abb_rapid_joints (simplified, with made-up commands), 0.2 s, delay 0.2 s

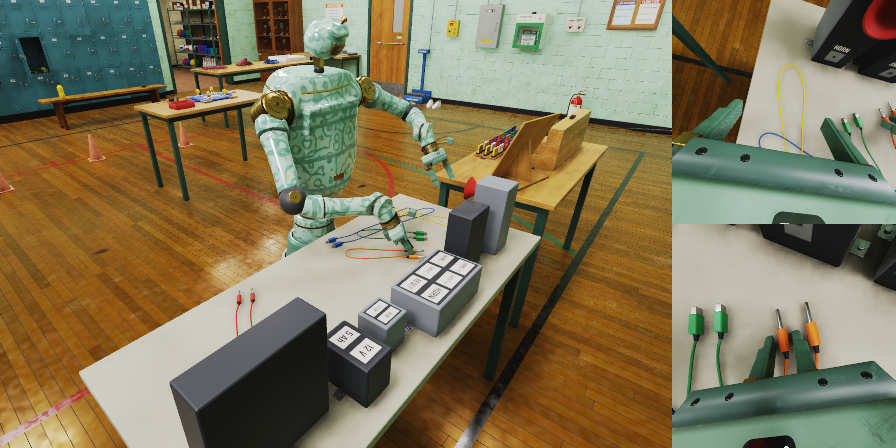R joints 41 20 -65 86 45 -61 36, 507 -24 16, 43 37 -82, 65 -76 0, 24. L joints 28 67 -43 129 58 -82 81, 444 309 161, 55 -1 -83, 0 -100 1, 110. Torso joints 354. Base. Camera 1095 -1084 754, -59 66 -47, 75 66 -1
T_ROB_R: MoveAbsJ [40.9,20.4,-65.3,85.7,45.3,-61.2,36.0], v10, fine, tool0;
T_ROB_R: g_MoveTo 24.2;
T_ROB_L: MoveAbsJ [28.4,67.0,-43.2,128.9,57.6,-81.6,80.9], v10, fine, tool0;
T_ROB_L: g_MoveTo 110.0;
Set_torso [354.0];
Set_base [0.0,0.0,0.0];

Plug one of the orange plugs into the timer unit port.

T_ROB_R: MoveAbsJ [41.0,20.6,-65.2,86.2,45.6,-61.8,36.3], v10, fine, tool0;
T_ROB_R: g_MoveTo 0.2;
T_ROB_L: MoveAbsJ [28.4,67.0,-43.2,128.9,57.7,-81.6,80.8], v10, fine, tool0;
Set_base [0.0,0.2,0.0];
